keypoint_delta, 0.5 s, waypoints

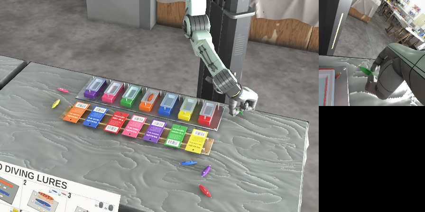R 355 1094 1347, 5 100 2, 82 -5 57, 3, tips 22 39 129, 24 69 131, 8 53 79, -14 49 70. Base. Camera 1113, 1 62 78, 100 -2 0

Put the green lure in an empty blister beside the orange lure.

R490443499503499502498500492t500505498i500495498m500501498r500501499 B500500500
